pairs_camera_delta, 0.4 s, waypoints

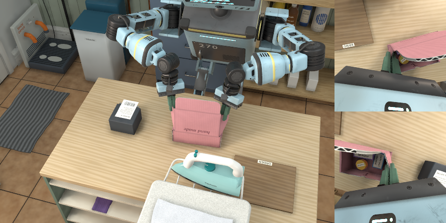R 21 -17 1646, 8 87 49, -98 17 -14, 2. L 236 23 1595, -14 84 53, -77 -43 48, 2. Base. Camera 1363, -4 -68 -73

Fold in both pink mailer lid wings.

R: position x=+12 y=-7 z=+15 rotation rx=-5.6 ry=+10.7 rz=+11.5 grip=-2 | L: position x=-4 y=-3 z=+12 rotation rx=-5.4 ry=-12.8 rz=-9.1 grip=-2 | base forward=+0 left=+0 turn_left=+0.0
